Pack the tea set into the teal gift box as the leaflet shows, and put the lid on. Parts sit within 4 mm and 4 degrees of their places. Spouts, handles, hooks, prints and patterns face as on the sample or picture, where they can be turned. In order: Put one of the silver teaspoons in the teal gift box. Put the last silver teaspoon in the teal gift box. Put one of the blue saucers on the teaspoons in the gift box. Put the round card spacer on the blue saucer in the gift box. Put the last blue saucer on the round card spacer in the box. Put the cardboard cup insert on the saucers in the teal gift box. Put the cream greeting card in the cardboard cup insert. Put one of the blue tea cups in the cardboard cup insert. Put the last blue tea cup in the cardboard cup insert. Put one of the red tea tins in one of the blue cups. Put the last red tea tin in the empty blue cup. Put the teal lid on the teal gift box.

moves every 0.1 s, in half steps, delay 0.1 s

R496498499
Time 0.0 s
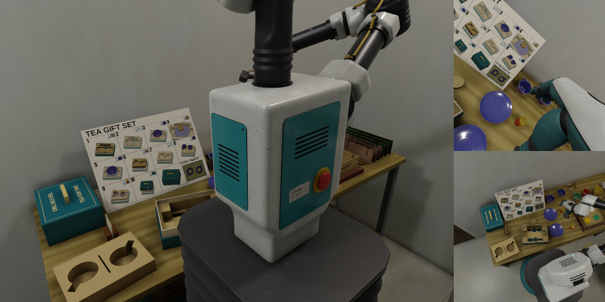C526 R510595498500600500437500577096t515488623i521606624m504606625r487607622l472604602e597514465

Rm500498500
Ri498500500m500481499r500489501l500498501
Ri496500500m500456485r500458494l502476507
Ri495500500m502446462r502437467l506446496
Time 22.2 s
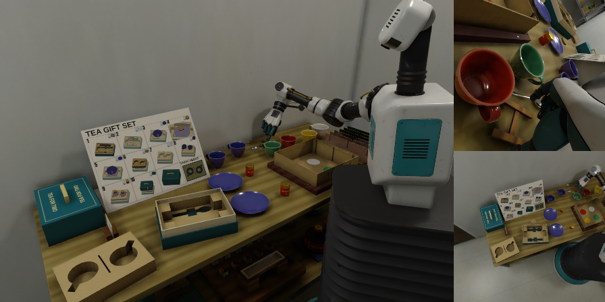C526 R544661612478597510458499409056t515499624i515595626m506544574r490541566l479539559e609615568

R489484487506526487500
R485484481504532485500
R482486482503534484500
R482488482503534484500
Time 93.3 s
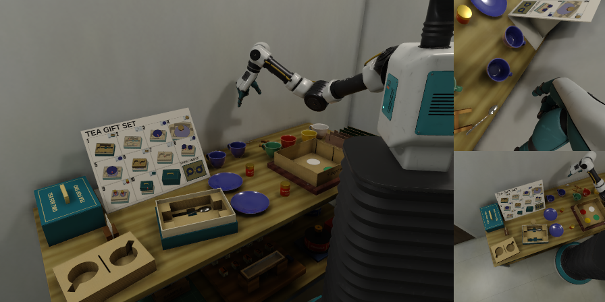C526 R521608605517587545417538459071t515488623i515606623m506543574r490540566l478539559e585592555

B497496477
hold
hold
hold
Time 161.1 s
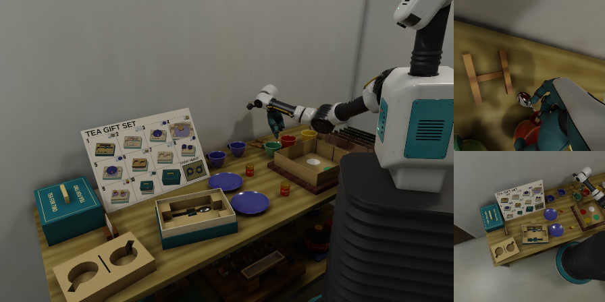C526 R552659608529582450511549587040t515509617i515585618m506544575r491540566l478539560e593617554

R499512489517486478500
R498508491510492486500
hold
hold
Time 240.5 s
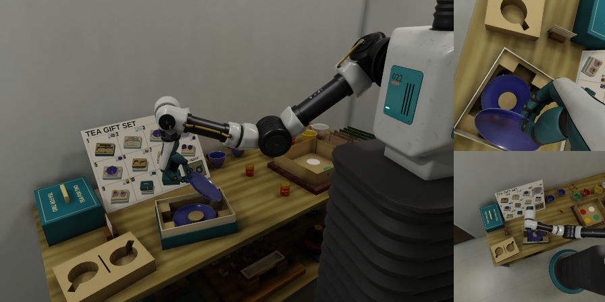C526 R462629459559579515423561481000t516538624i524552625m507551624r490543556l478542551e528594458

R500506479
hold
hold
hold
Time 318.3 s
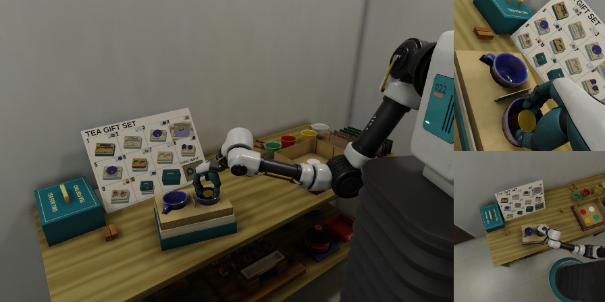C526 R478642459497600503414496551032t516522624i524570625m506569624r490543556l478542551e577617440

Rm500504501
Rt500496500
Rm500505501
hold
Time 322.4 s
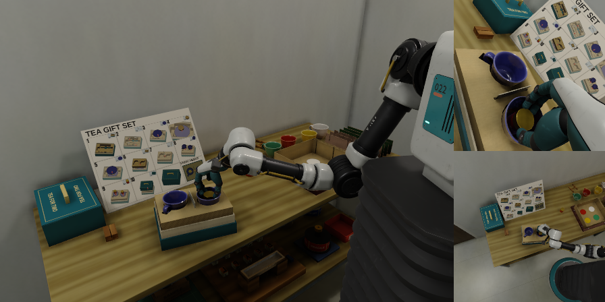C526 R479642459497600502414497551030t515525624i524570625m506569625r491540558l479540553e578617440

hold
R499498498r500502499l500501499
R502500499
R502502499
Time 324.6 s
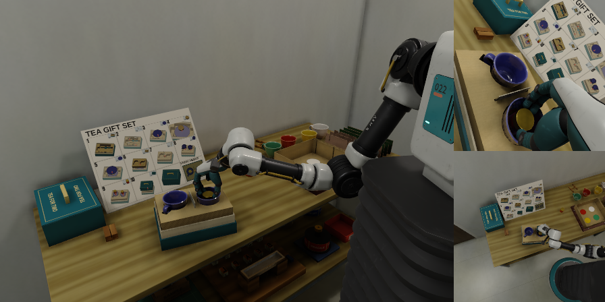C526 R478642459497600502414496551033t515523624i524573625m506570625r490542556l478542551e578617440

R501488498m500505501
R501478498
R501468498t501497501m500503501
R501468498t500501500m500499500r500500502l501500501
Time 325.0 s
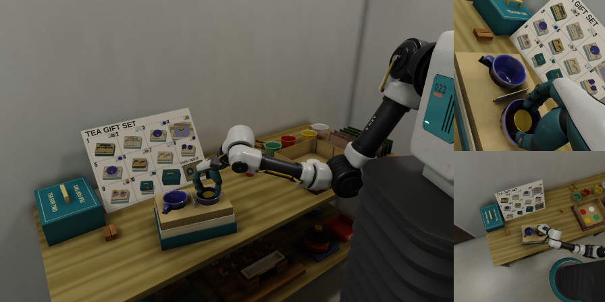C526 R478640459497600502414496551039t515520624i524573625m506575626r490542556l478542551e577617440

Rt500502500l500500501
Rr500498506l501498505
Rr500499504l500499503
Rl501498506
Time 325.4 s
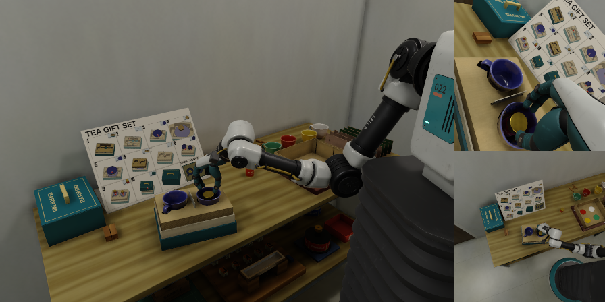C526 R478637459497600502414496551037t515521624i524573625m506574626r490541560l478540554e576617440

R503494503500502500500t500493500i500507500m500506499r500500502
R514486523500510500500m500507499
R524480546500518500500t500494500m500505500r500500502l500500502
R535488573500528500500i500502500r500500502
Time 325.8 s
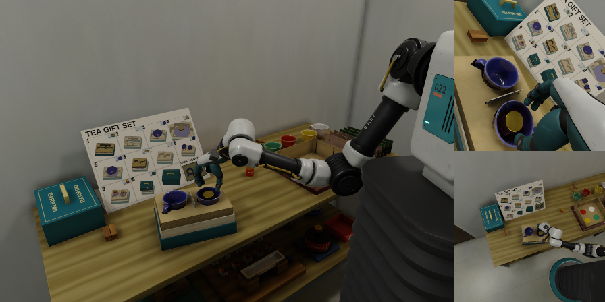C526 R480636462497600502416497555049t515515624i524579625m506579625r490541563l479539559e576617442

R543502589500534500500
R549512597500538500500r500500502
R549512597500538500500r500499501
R547514597500538500500
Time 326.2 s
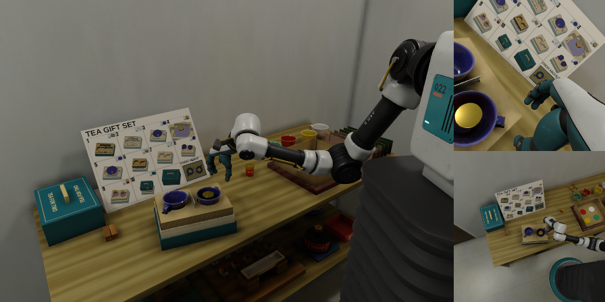C526 R488637480498600502432497573051t515514624i524580625m506580625r490541565l479539560e582616456

R546516594502536501500
R547518597502536499500
R547518597501538498500
R547516597500538500500
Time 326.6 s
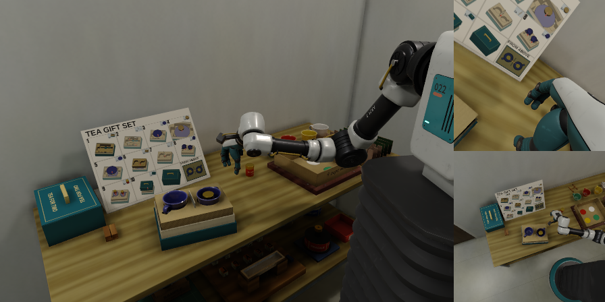C526 R498641501499600503453497588051t515513624i524580625m506580625r490540566l479539560e589611472

R546518594502538501500
R545520596502538501500
R544520594500536500500
R542518587500532500500
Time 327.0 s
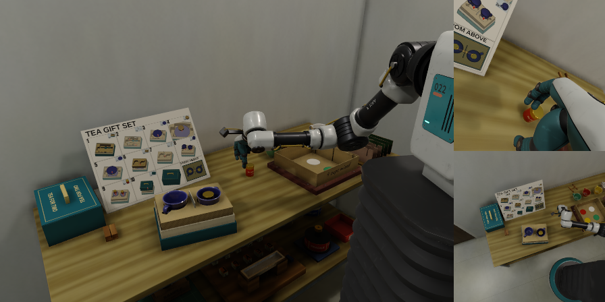C526 R507645521499600503478497598051t515513624i524580625m506580625r490540566l479539560e594604485

R535518573501530498500
R529520558502526499500
R523520544502520501500
R512512524
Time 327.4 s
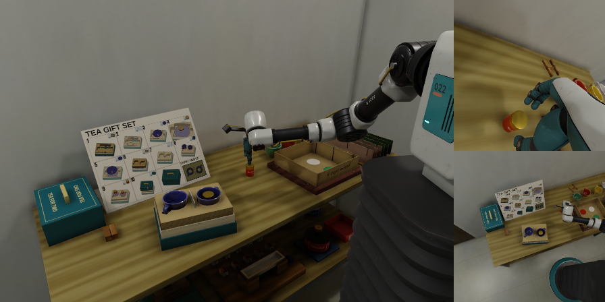C526 R514650535500600504498496600051t515513624i524580625m506580625r490540566l479539560e594599490

R504502507500504500500
R501496498
hold
hold
hold
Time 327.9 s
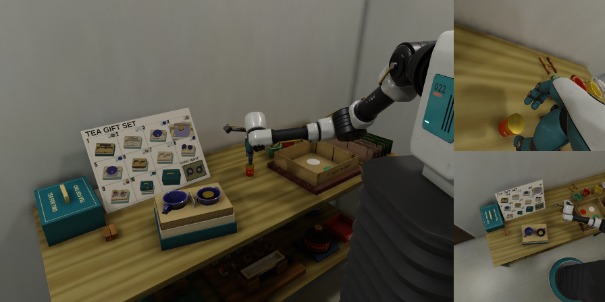C526 R515651538500600503502497600051t515513624i524580625m506580625r490540566l479539560e594598491

hold
R499496498
R497496497
hold
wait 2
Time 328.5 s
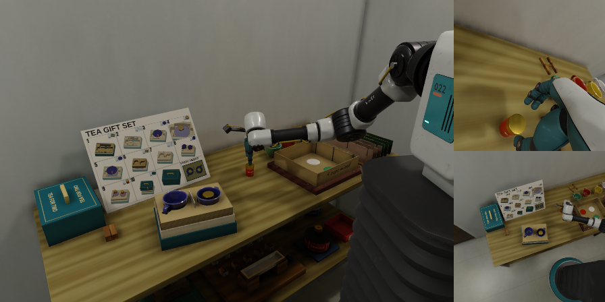C526 R515651538500600503501497600051t515513624i524580625m506580625r490540566l479539560e594598490

R502514499
R502530499
R503536497
R501528498
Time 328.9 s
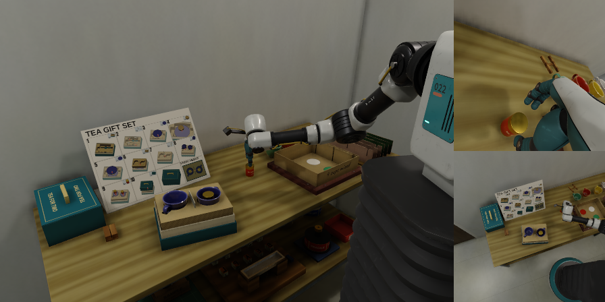C526 R515655538500600503502497600051t515513624i524580625m506580625r490540566l479539560e593600489

R501516498
hold
hold
hold
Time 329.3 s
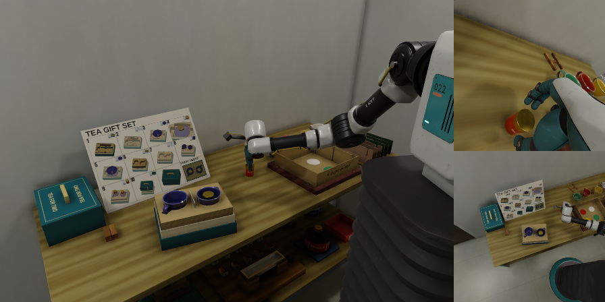C526 R515659538500600503501497600051t515513624i524580625m506580625r490540566l479539560e592602486

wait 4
Rt500505500i500495500m500495500
hold
Rt500505500i500495500m500495500
Rt500504500i500495500m500495500
Rt500504500i500495500m500495500
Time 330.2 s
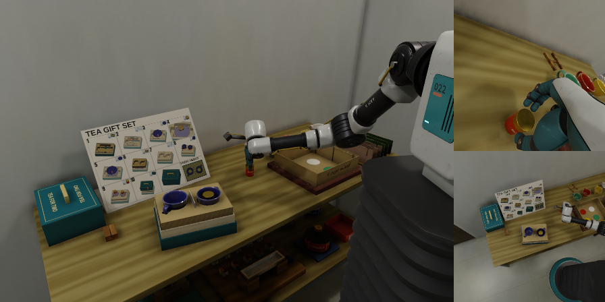C526 R515659538500600503501497600042t515518624i524575625m506575625r490540566l479539560e592602486

Ri500495500m500495500
Rt500504500i500495500m500495500
Ri500495500m500495500
Rt500499500i499500500m500499500
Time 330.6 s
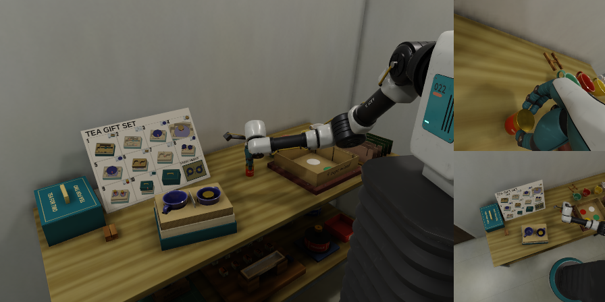C526 R515659538500600503501497600032t515522624i524569625m506568626r490540566l479539560e592602486

R501496498t500504499i499499499m500499499l500500499
Rt501510498i499497499m500497498r500500497l501500497
Rt501511498i500496499m500496498
Ri500495499r500500497l501501497
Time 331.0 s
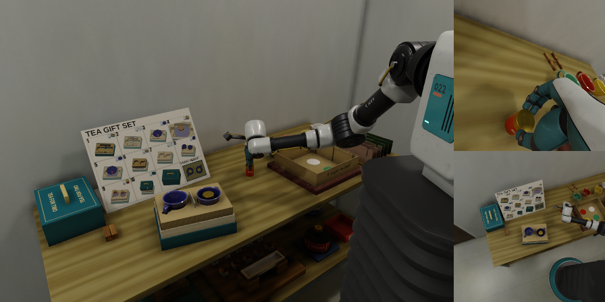C526 R515659538500600503501497600030t515523624i523568625m506568625r490540564l479539558e592602486

Rm500495499r500500497l501500497
Rl500500498
Rr500500497l500500498
hold
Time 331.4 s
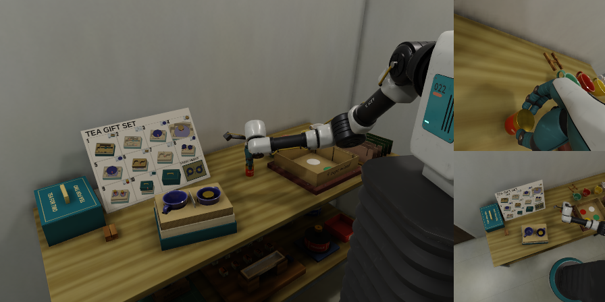C526 R515659538500600503501497600030t515523624i524568625m507568625r491540561l479539555e592602486

R501494498r499501497l500501498
R501482498500498500500
R501466498
R501452498500494500500r500501499l500501499
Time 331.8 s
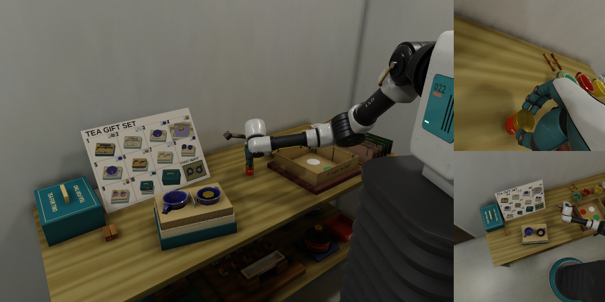C526 R515657538500600503501497600030t515523624i524568625m507568625r490541558l479540553e593601487

R499444498500490500500
R498430493500486500500
R493416488500482500500r500501499l500501499
R484402477500478500500
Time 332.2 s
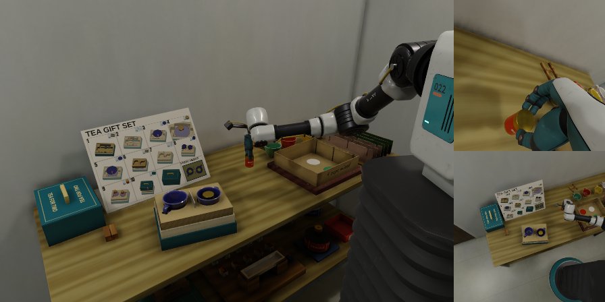C526 R515645537500600504493496600030t515523624i524568625m507568625r490541557l478541552e597595494

R476396466501476498500
R466398451501474498500
R457408440498474499500
R448424429498474499500
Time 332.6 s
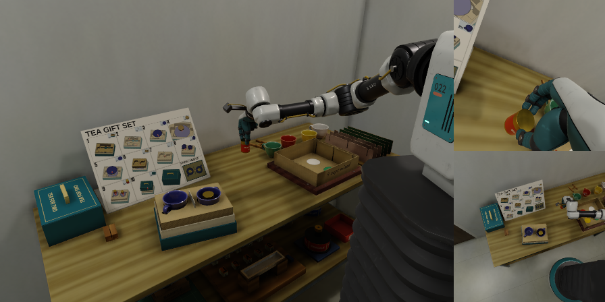C526 R509625530500600504476496597030t515523624i524568625m507568625r490542556l478542551e598581504

R441436423500476500500
R436450413500474500500
R433462408500474500500
R432474405500474500500
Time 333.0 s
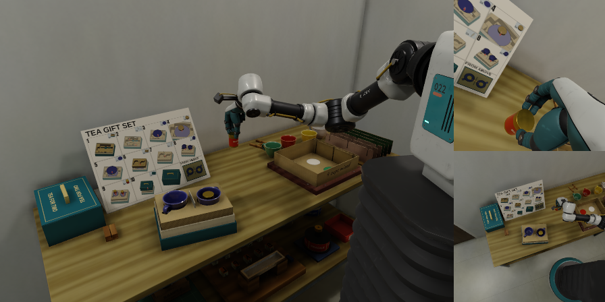C526 R497613514499600503459497591030t515523624i524568625m507568625r490542556l478542551e586592494

R430484405500476500500
R430490405500474500500
R432496405500474500500
R434500406500474500500
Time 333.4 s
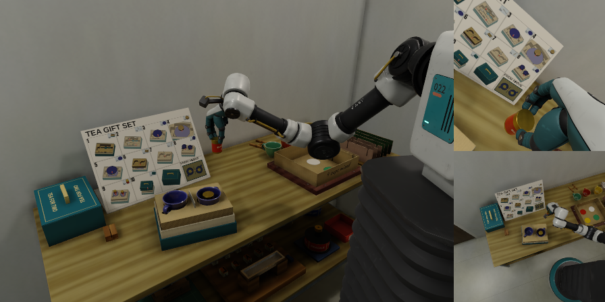C526 R482611495499600503443497582030t515523624i524568625m507568625r490542556l478542551e568603471

R434502406500474500500
R433506408501474502500
R434510406501474502500
R435516408500476500500
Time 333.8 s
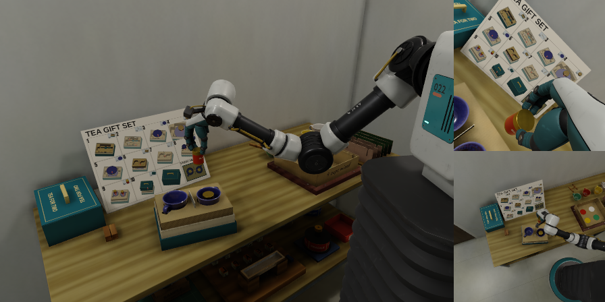C526 R468612476498600503429497570030t515523624i524568625m507568625r490542556l478542551e557604451

R436522411500476500500
R446534422499476502500
R458542436499480502500
R474546459499484502500
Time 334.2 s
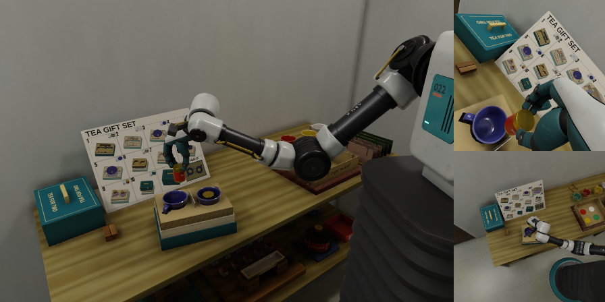C526 R455619459498600502418497557030t515523624i524568625m507568625r490542556l478542551e551601437

R484544477499486502500
R496530491
hold
hold
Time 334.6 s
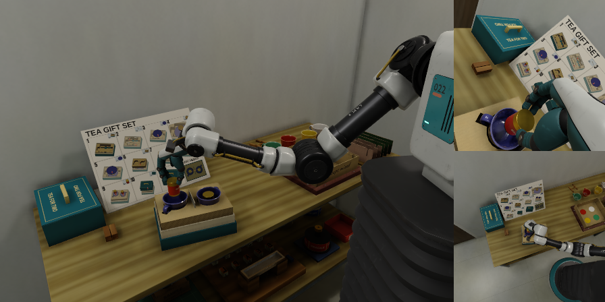C526 R452626455498600502414497551030t515523624i524568625m507568625r490542556l478542551e551601434

hold
hold
R502520499
R502542499
R505552497
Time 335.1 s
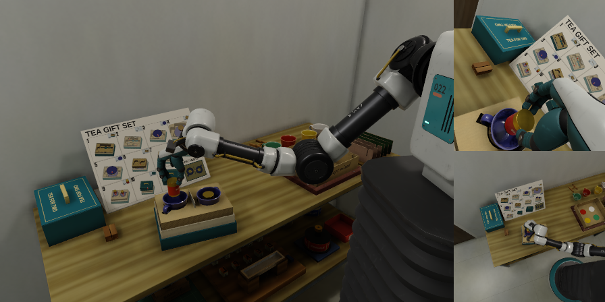C526 R452628455497600502414497551030t515523624i524568625m507568625r490542556l478542551e551602434

R503544497
R502536499
R502530499
R502524499
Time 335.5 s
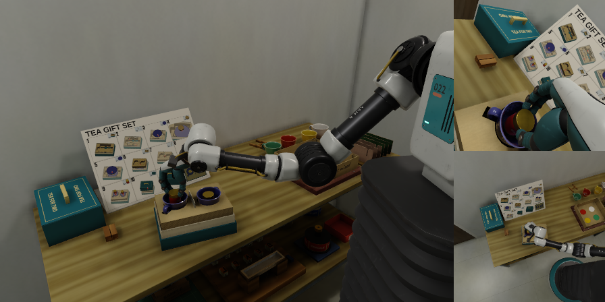C526 R452638454497600502414497551030t515523624i524568625m507568625r490542556l478542551e554604433

R502518499
R503510497
hold
hold
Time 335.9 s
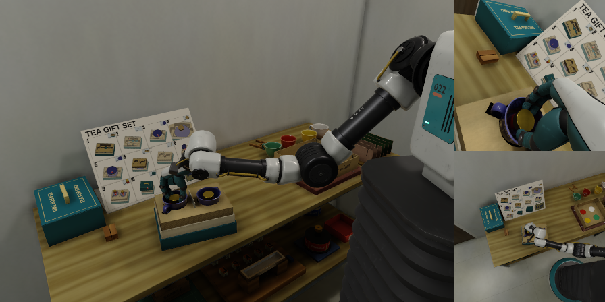C526 R452642455497600502414496551030t515523624i524568625m507568625r490542556l478542551e554604433

hold
Rt500505499i500498499m500498499
Rt500499500i500499500m500499500
Rt500498500i500502500m500502500
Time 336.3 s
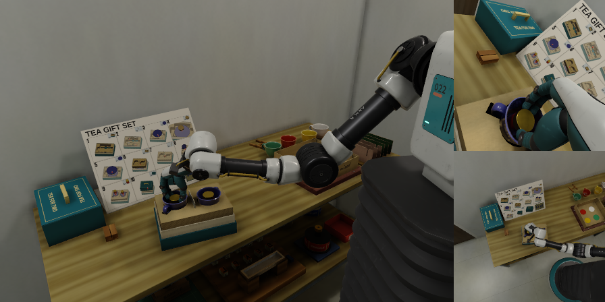C526 R452642454497600502414496551030t515523624i524568625m507568625r490542556l478542551e554604433

Rt500497500i500503500m500503500
Rt500498500i500502500
hold
Rt500497500m500503501
hold
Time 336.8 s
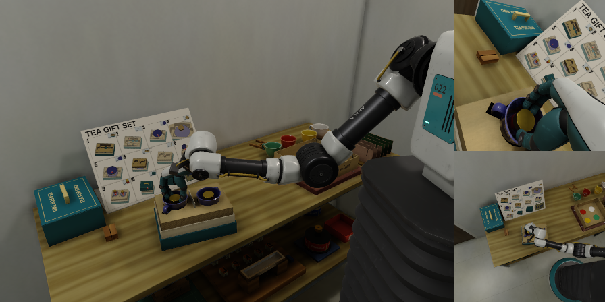C526 R452642454497600502414496551032t515522624i524571625m507568625r490542556l478542551e554604433

Rt500496500m500504501
hold
Rt500495501m500505501
hold
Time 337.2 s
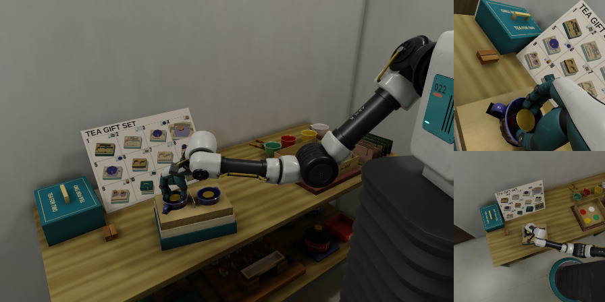C526 R452642454497600502414496551033t515522623i524571625m507569625r490542556l478542551e554604433

R502498499
R502490499t500495501m500506502
R502482499t501494501
R501472498
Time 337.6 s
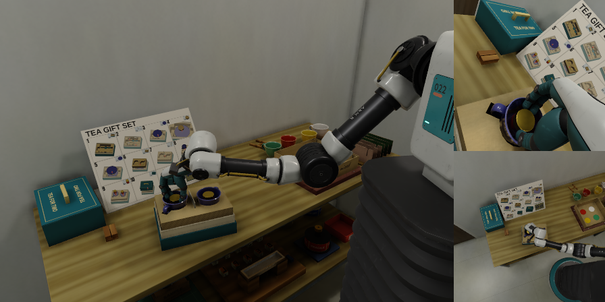C526 R452642454497600502414496551034t515521624i524571625m506570625r490542556l478542551e554604433

R502468499t500496500
R502474499t500501499i500501500m500501499r500499501l500499501
Rt499504499m500499499r500499502l500500503
Ri500501500r500499506l500499504
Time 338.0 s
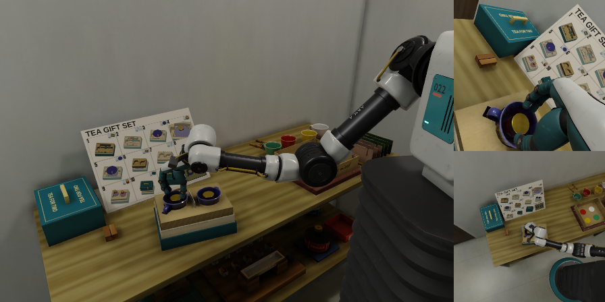C526 R452637454497600502414497551041t516517625i524571625m507575626r490542556l478542551e554604433

Rr500499505l501498506
Ri500501500
R502502499i500502500r500500502l500500502
R504512499r500500502l500500502
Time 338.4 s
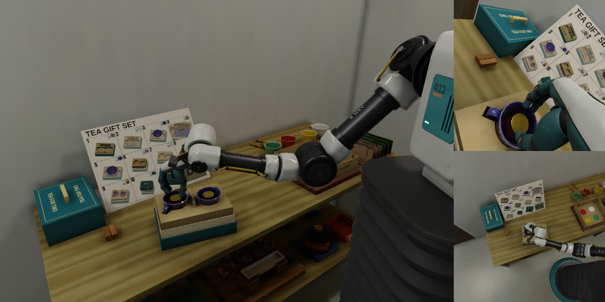C526 R452637454497600502414497551038t515520624i524572625m506574626r490540562l478540557e554604433

R507522498499500502500r500500502
R507522498r500500502
R502514499r500500502l501499501
Rt500499501
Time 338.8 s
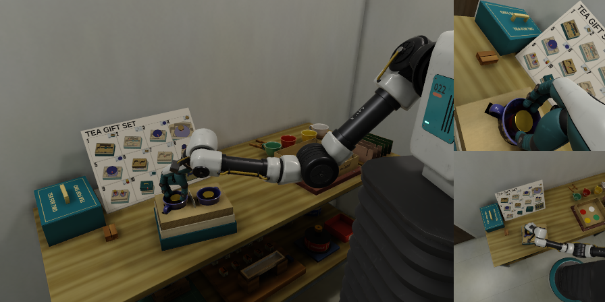C526 R453641454497600502414496551038t515520624i524574625m506573625r490540565l478540559e555605434

R502502499m500502500
hold
hold
Rt500505500i500496500m500497501
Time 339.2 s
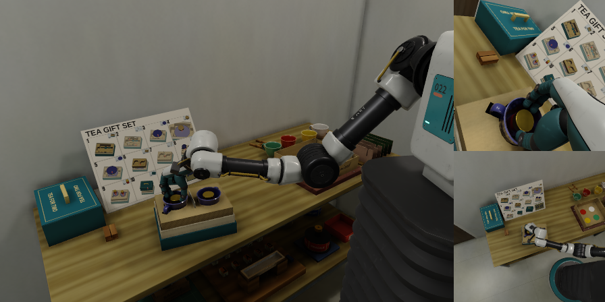C526 R453642455496600502414496551037t515521625i524574625m506572625r490540566l479539560e555605434

hold
Rt500505500i500496501m500496501
Rt500501500i499500500m500499500
Rt501506499i499499500m500498499l500500499
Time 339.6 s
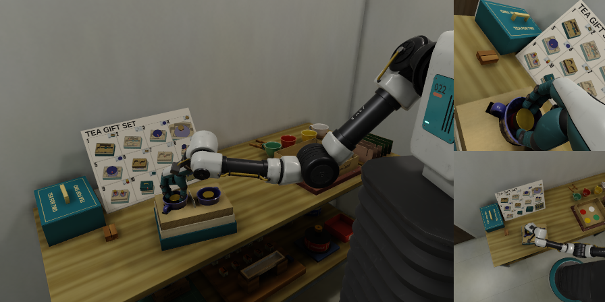C526 R453642455496600502414496551031t515524625i524571626m507570626r490540566l479539560e555605434

Rt501510497i499497499m500496498r500500497l500500497
Rt501511497i500496499l501500497
Rt500511498i500494499m500494499r500500497
Rr500500497l501500497
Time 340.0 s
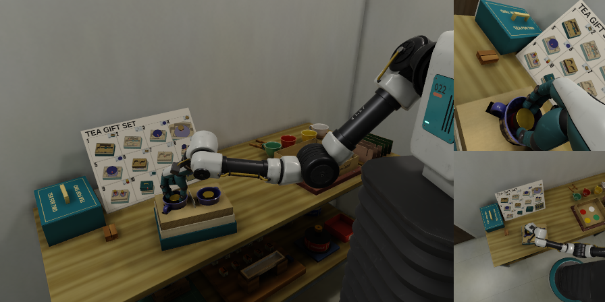C526 R453642455496600502414496551030t515525624i524571625m507570625r490540564l479539558e555605434

Ri499495499
Rr500500497l500500498
Rr500500497l500500498
R502496499
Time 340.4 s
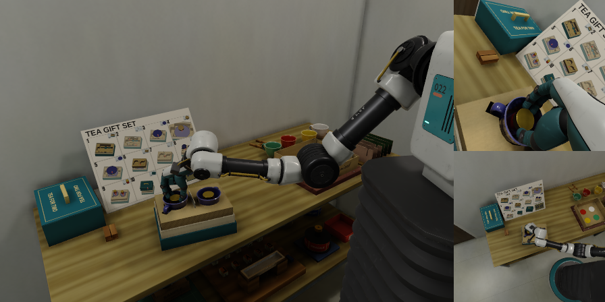C526 R453642455496600502414496551030t515525625i524570625m507569626r491540560l479539555e555605434

R502492499r499501498l500501498
R501490496
R497488495
R495492494r500501499l500501499
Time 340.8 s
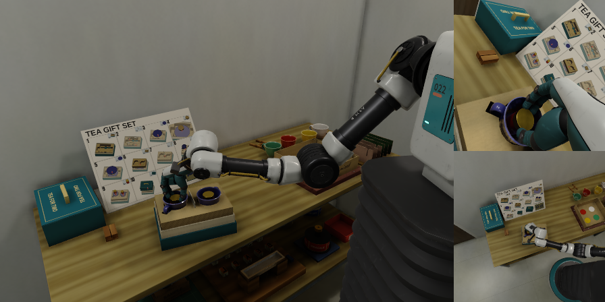C526 R453642455497600502414496551030t515525625i524570625m507569626r490540558l479540552e555605434

R499496496
R502500499
R502502499r500501499l500501499
R502502499
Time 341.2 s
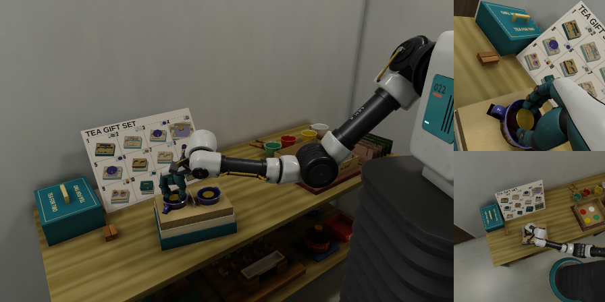C526 R452641454497600502414496551030t515525625i524570625m507569626r490541557l478541552e554604433

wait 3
R502498499
hold
hold
R502500499t500505499i500498500m500497499r500501500
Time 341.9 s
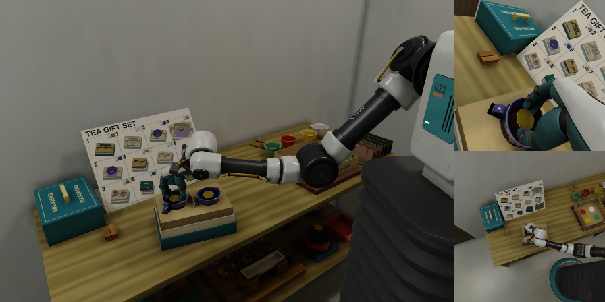C526 R452642454496600502414496551030t515525625i524570625m507569626r490542556l478542551e555605433

Rt499500500i500499500m500499500r500500499
Rt500498500i500502500m500502500r500499500
Rt500498500i500503500m500503500r500499500
R502498499
Ri500499500r500501500
Rm500503501
